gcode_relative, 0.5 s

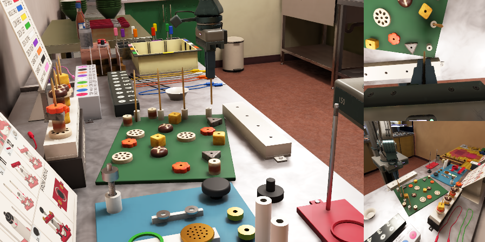R 521 -122 143, 0 1 -100, 12 -99 -1, 4. Base. Camera 690 975 422, -7 -93 -35, -99 10 -5

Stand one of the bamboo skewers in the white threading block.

G91 G1 X-42.6 Y93.3 Z6.6 A0.0 B0.0 C0.0 S0.0
